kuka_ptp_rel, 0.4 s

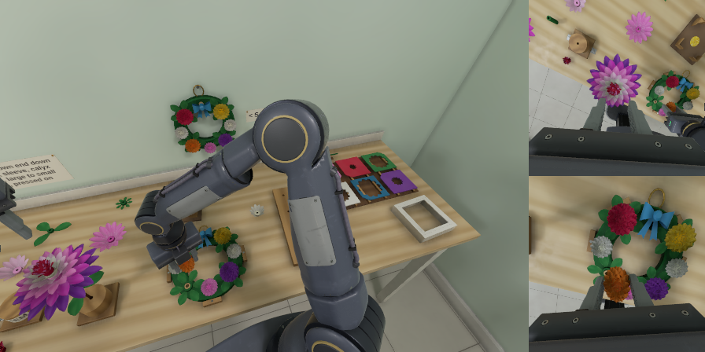R joints -25 42 15 104 -33 53 52, 383 20 117, -1 0 -100, 16 -99 0, 40. L joints -20 14 -17 80 -16 88 15, 447 268 343, 0 0 -100, 20 -98 0, 36. Torso joints 508. Base. Camera 44 -37 723, 62 -33 -71, -47 -88 0

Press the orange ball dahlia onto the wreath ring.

R: PTP_REL {A1 -2.35, A2 2.40, A3 -0.20, A4 -1.31, A5 -0.14, A6 -0.51, A7 2.30}
R: GRIP(38.7)
